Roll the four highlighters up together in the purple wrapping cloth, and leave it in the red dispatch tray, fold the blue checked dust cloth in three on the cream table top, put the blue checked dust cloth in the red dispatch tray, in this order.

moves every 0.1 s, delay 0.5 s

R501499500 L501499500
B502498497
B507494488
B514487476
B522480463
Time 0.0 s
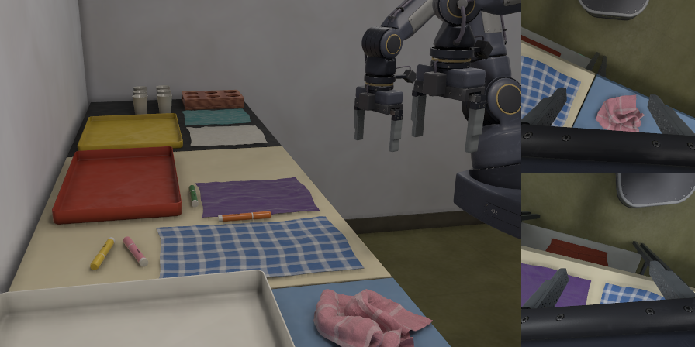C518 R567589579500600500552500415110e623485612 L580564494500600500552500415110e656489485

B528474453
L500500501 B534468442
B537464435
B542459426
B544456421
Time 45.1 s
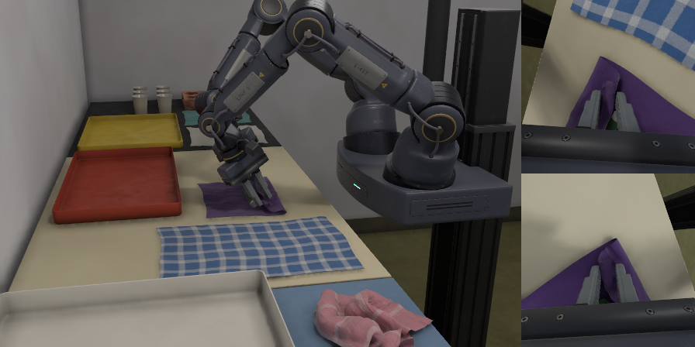C518 R496624624547588507586456474020e505519664 L502624580548588507426544449020e526517552

R497489499499500508500 L497490499499500508500
R488482499498500514500 L489483497498500514500
R476480498498500518532 L479480495498500518532
R460484497497500518500 L464483491498500519500
R449491496497500516500 L453491488498499517500
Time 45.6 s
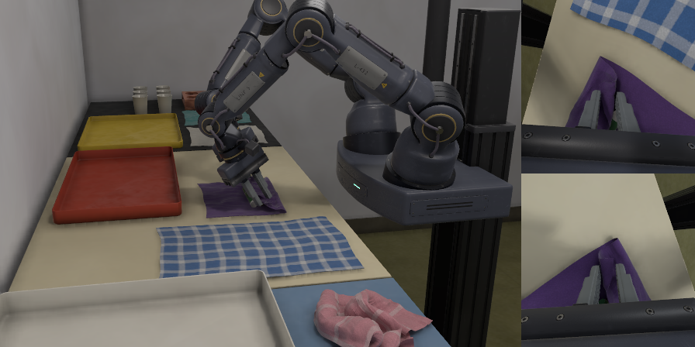C518 R496624624547588507586456474020e505518664 L502624580547588507426544449020e526516552

R443501496497500515500 L447501486498499515500
R447508496498500514500 L450508487498500514500
R461511497499500511500 L463511490499500511500
R475510498499500507500 L477510494499500508500
R489505499499500504500 L491506497
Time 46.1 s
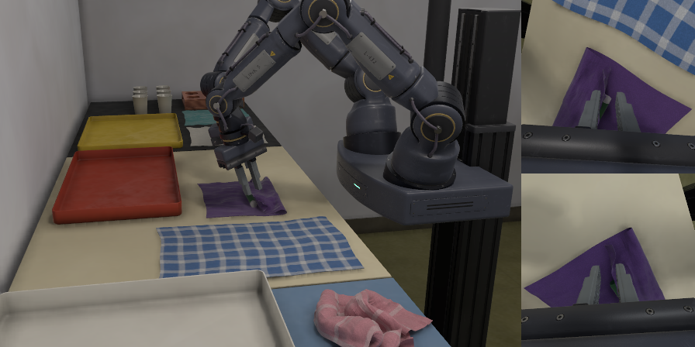C518 R483616623522597503595479476025e511510666 L491616577522598504417521447020e533508551

R497502500
hold
L501499500
R501500500 L501500500
R502505499 L501505500
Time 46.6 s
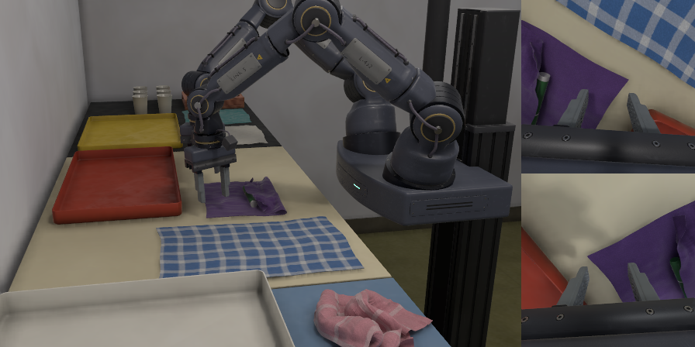C518 R462620621504600500597496476052e507515663 L471620572503600501416503447052e529513552

R504512498 L502511499500501501500
R504518498 L502517498
R504520498 L503520498
R502516499 L502516499e493509504
R502509499 L501509500e496505504
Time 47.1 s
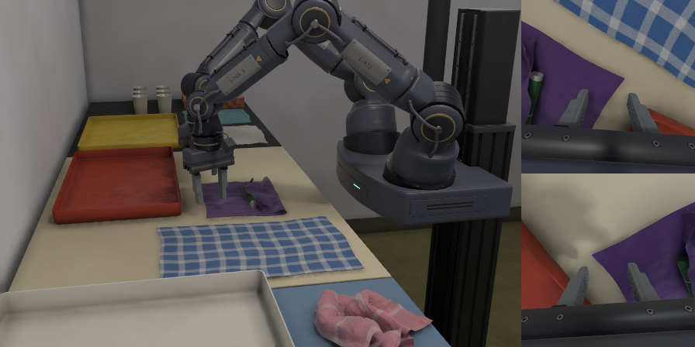C518 R462621621503600500597497476052e507515663 L471621572503600501416503447052e528514552

R501503500 L501503501
R502501500500499500460 L502501501501500500460
R507501499500499500460 L506501503501500500460
R512501497500500500460 L511501506500500499460
R516501496 L516501509500500499500
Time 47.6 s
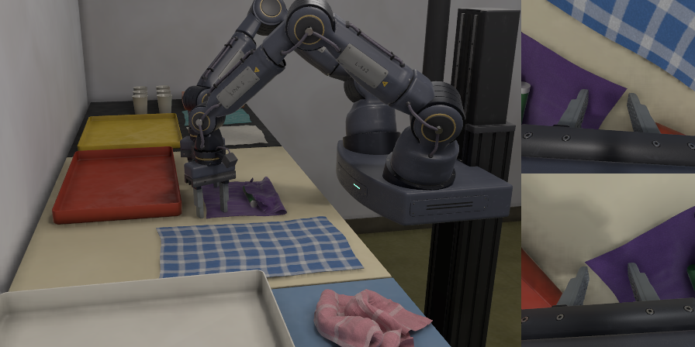C518 R463629620503600500597497476052e504519661 L471629571502600501415502447052e526517553

R516501497499500499460 L516501509
R511501498499500499472 L510501506501500499490
R505500499 L504500502500500500490
Re498503502 L501500500500500500490
L501500500500500500490
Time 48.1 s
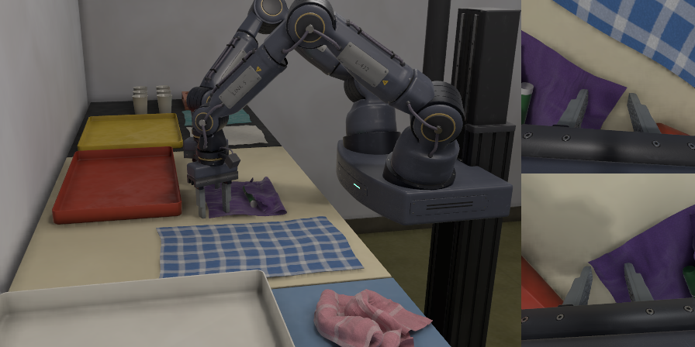C518 R466629619502600500597498476028e505517660 L474629573502600501415502447041e527516554

R501497500 L502498500501500500490
R501495500 L501495500500500500491
R501490500 L501490500500499500490
R501487500 L501487500500500500490
R501490499 L501490500500500500479
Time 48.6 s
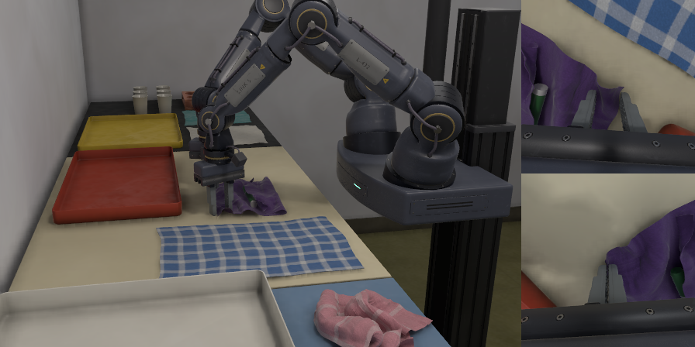C518 R468629619503600499597497476002e506517661 L477629574502600501415502448019e527515555

hold
R501499500
hold
hold
hold
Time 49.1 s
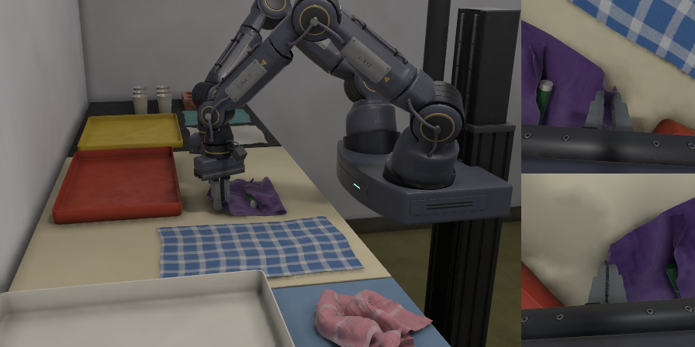C518 R469625619503600499597497476002e507514662 L477625574502600502415503447011e529512554

hold
R504495500501498502500 L504495500500502502500
R508490501501496504500 L508489500499504503500
R515483502501492506500 L515483502498508505500
R521480503500489507500 L520480503498511507500
R527481503500485508500 L526481504497515508500
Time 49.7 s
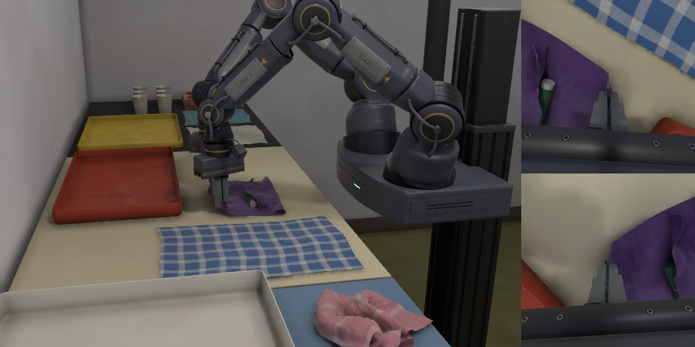C518 R469625619503600499597497476002e507514662 L477625574502600502415503447002e529512554

R530486504500483508500 L529486504497517507500
R532494504501482508500 L531495505497518507500
R533501505502481508500 L532501505496518507500
R533506504503482508500 L532506505496518507500
R532508504503482508500 L531508505495518507500
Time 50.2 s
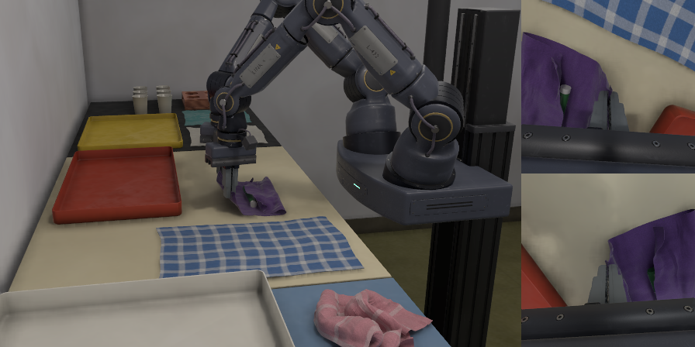C518 R477617620492600499599508492002e517504665 L485617576492600499408492462002e539502554

R532509504503482508500e511491485 L531509504495518507500
R532510505503482509500e509493482 L531510505494518507500
R529510505503484508500e505496481 L528510505494516507500
R526509503503486507518 L525509504495514506518
R519506502503490505500 L518506502496510504500
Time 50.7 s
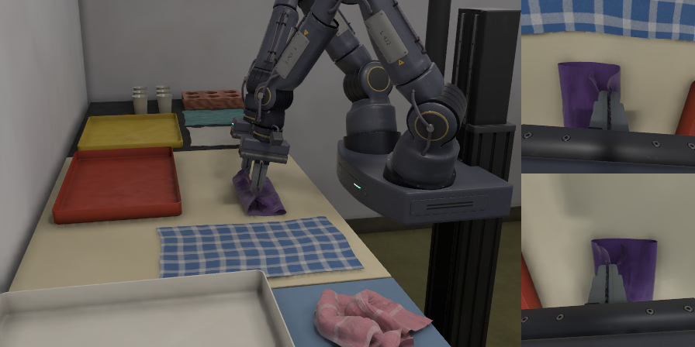C518 R493618623478598498594522525002e526496663 L500618578479598496402479494002e549494560

R511503501501494503500 L511503501498506503500
R505501500501497502500 L505501500499503502500
hold
R501500499
hold
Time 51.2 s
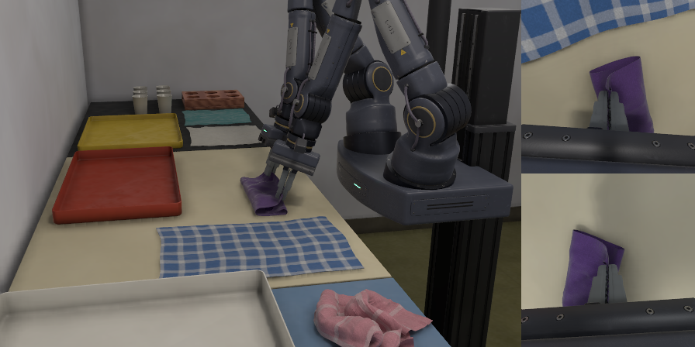C518 R507623625467594495581531550010e528494655 L513623581467594495407469522006e559494586

hold
hold
R502493501501500496540 L503495501501500495540
R502488501501500492540 L503489501501500492540
R499486498500503490540e516490512 L499486498502497490540
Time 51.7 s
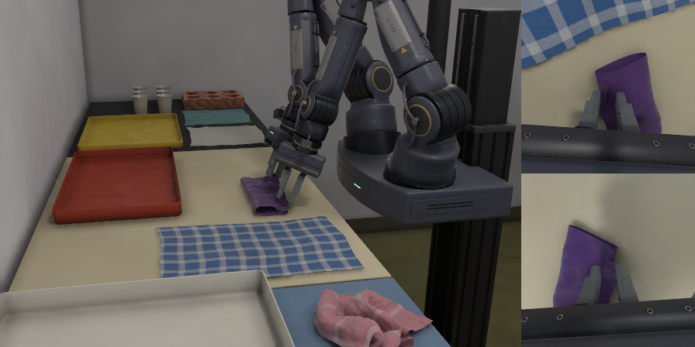C518 R508623625465594495579532552020e527495655 L515623581466594495409468525020e561495590

R496489498500507489540e503499520 L496489498502494489540
R493493498500510488540e494505520 L493492498503490489540
R490497497500512489540 L490497498503487490540
R488500496499515490540 L487500497504485491540
R487502496499516491540 L486502497503484492500
R487504497499515492540 L487503497503485493500
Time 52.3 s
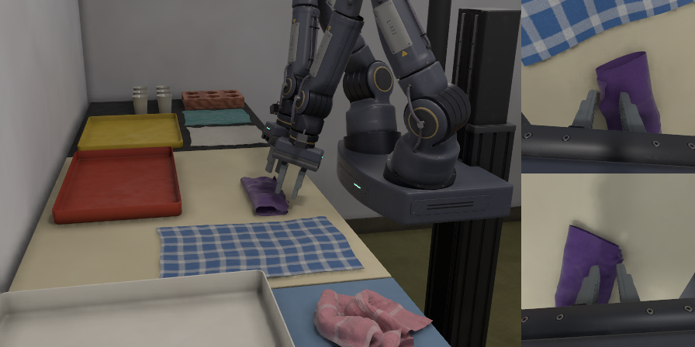C518 R508619625476597497584523550037e533492660 L515620581477597496405478522044e554491563

R488507497500513493540 L489507497502486494500
R492512498500510494540 L492512498502490495500
R496519499500505497529 L496520499501495497500
R499521500 L499521499
R501517499 L501517499
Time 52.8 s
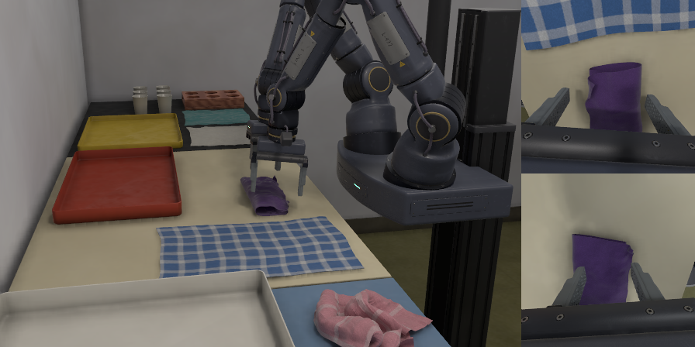C518 R501619623494600500596506528060e526497664 L508619579494600498400494496106e546496552

R501509500500500501460 L501509500500500501460
R501505500500500501460 L501505500500500501460
R501503500500500500460 L500502500500500500460
R500501499500500500460 L501501500500500500460
R500500499500500500490 L500500501500500500460
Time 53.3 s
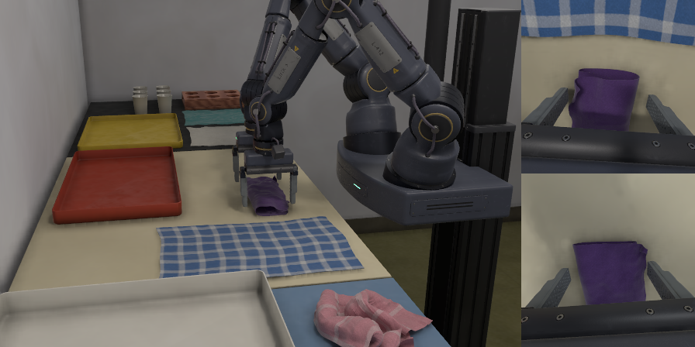C518 R498627623501600500599500516106e518503660 L505627578501600500401501484106e538503553

R500500500500500500490 L501500501500500500490
R500500500500500500490 L500500501500500500490
R500500499500500500490 L501500500500500500490
R500500499500500501490 L501500501500500500490
R500500499500500501490 L499500500500500500490
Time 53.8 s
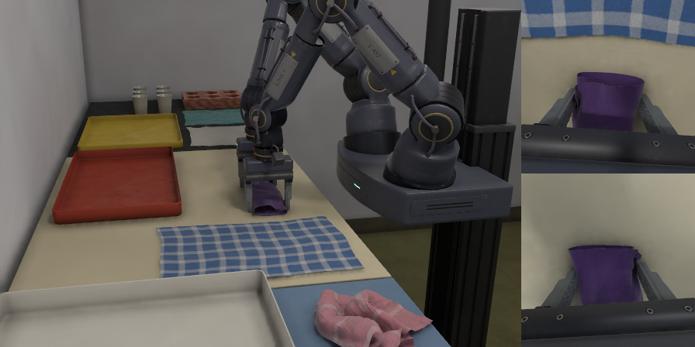C518 R498629622500600500599500516063e517504659 L505629578500600500401500484066e537504554

R500500500500500500490 L500500501500500500490
R500500499500500500490 L500500501500500500490
R500500499500500500490 L500500501500500500490
R500500499500500501490 L500500501500500500490
R500499500500500501490 L500500500500500500490
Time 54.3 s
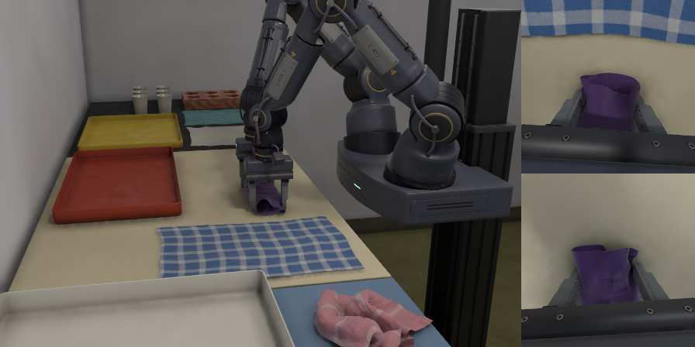C518 R498629622500600500599500516064e517504659 L505629579500600500401500484053e537504554

R501498500500500501490 L501498500500500500490
R501497500500500500490 L501496500500500500490
R501495500500500500490 L501495500500500500490
R501493500500501500490 L501494500500500500491
R501491500500500500490 L501492500500500500491
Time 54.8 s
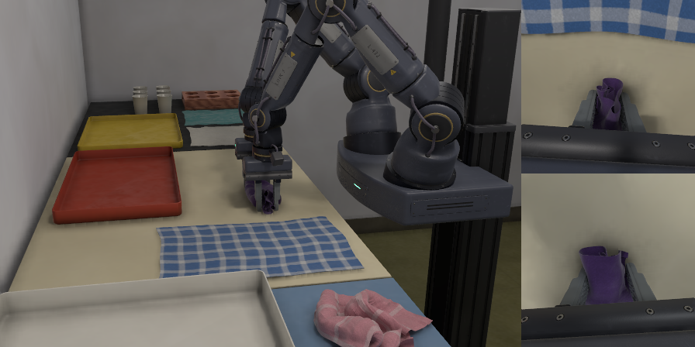C518 R497629622500600500599500516044e516504659 L504629579500600500401500484028e537504555

R501492500500500500490 L501491500500500500491
R500495500500500500492 L501495500500500500495
R501498500500500500493 L501498500
hold
hold
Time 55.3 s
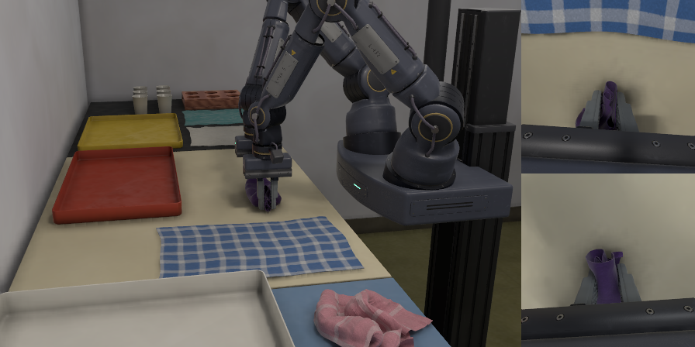C518 R497627622500600500599500516017e518503660 L504627579500600500401500484013e538503554

hold
hold
hold
hold
hold
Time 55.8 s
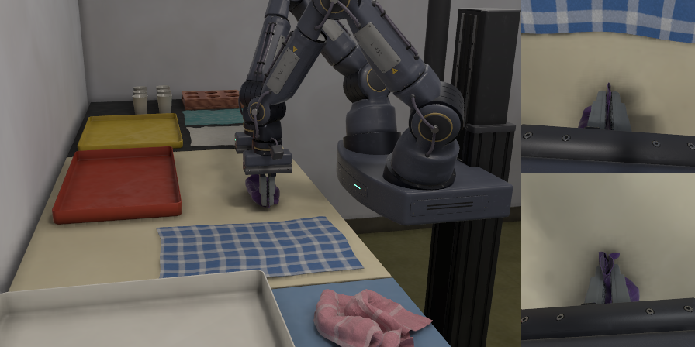C518 R497625622500600500599500516007e519502661 L504626579500600500401500484004e539502553

R499494500 L499494500
R496487500 L496486500
R491476500499500502500 L491475500500500502500
R484468500499499504500 L484468501500500504500
R470465501499499509500 L472466502499499509500
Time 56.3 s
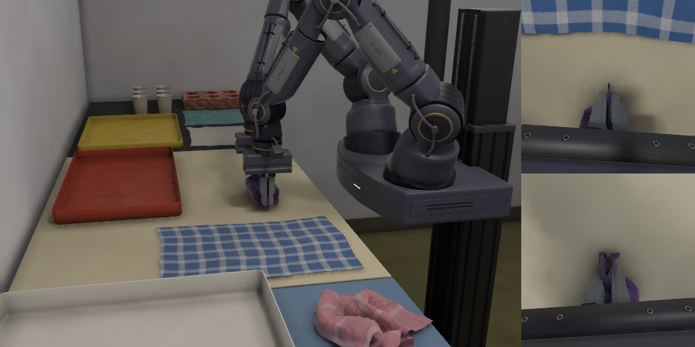C518 R497625622500600500599500516007e519502661 L504626579500600500401500484004e539502553

R457470503498499513500 L460470503498498513500
R446480503498499513500 L448480503498498513500
R441491503498499511500 L442490503498499511500
R437498503499499510500 L439498503499499510500
R437499504499499509500 L438500503499499510500
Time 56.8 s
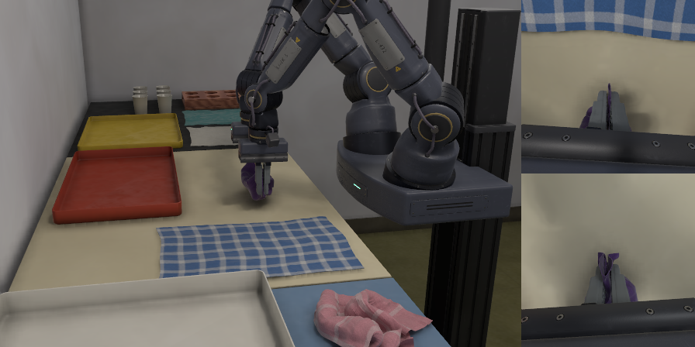C518 R492615622496600499599504517007e525498666 L499615579497600499401496484004e545497551

R438500504499499509500 L438500503499499509500
R438500504498499509500 L439500503498499509500
R440501503498499509500 L441502503498500509500
R441503503498499509500 L442504503498500510500
R450511502499500509500 L451511502499500510500
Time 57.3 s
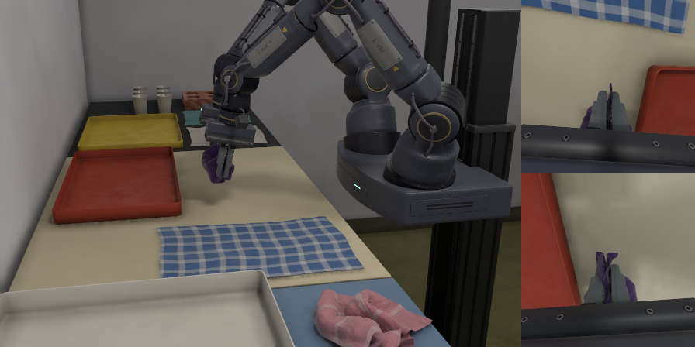C518 R462608623476597495595524518007e519502666 L470608581477597496404477482004e538503557

R460518501498500510500 L461518502499499510500
R475523501498500509500 L474524502499500509500
R489524502499500506500 L488524502499500507500
R501521501500500504500 L501521502
R509515501500500502533 L509516502500500501536
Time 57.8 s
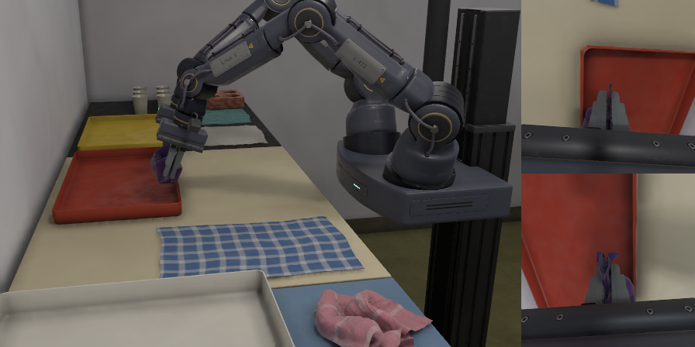C518 R430610625463592492591538519007e507515665 L439610582463593492409462482004e525519563

R511509501 L511510501
R508505501 L508506501
R505503500 L505502500
hold
hold
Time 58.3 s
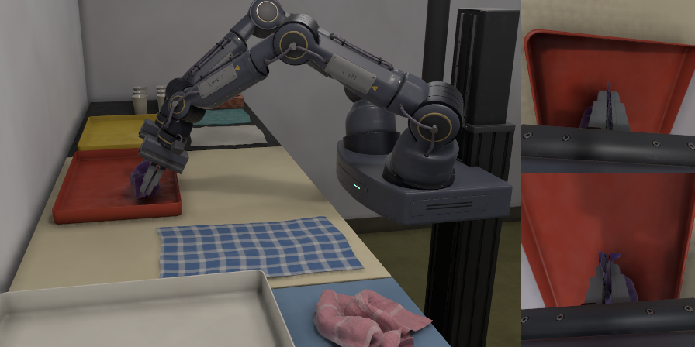C518 R422621626453588490586548518007e503521661 L430621583453588491414452482004e521527568

hold
hold
hold
hold
hold
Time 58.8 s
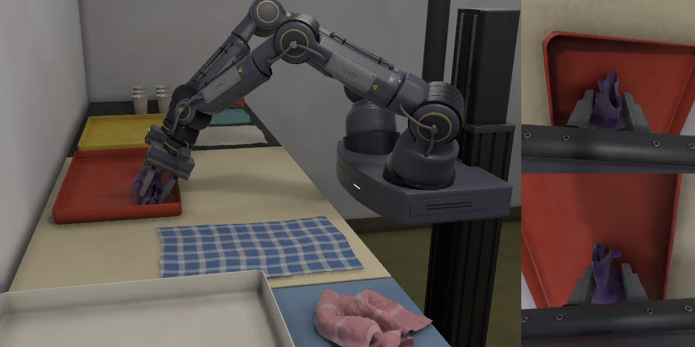C518 R424624626453588490586548518040e503520660 L433624584453588491414452482040e521526569

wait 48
R502495502 L503496498
R505490504 L506491496
R509482509500499499500 L512481494500501499500
R515475511501498498500 L519475493500503498500
R526474509502496495500 L529474492500505495500
R538478504503494493516 L540478492499506493516e520470484
R550486498503494492500 L551486491499507492500e523469484
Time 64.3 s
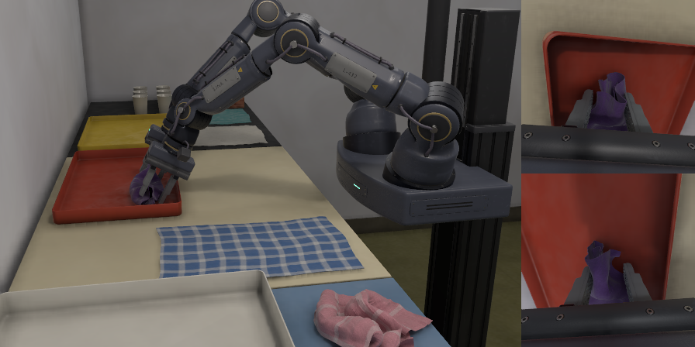C518 R424623627453588490586548518040e504519661 L433623583453588491414452482040e522525568

R561494494503493492500 L561493490500507491500
R566498490503493492500 L566499488500507491500
R566500490504493492500 L566500488500507491500
R566500490504493491500 L566500489500508491500
R568500490503493491500 L568500488500508491500
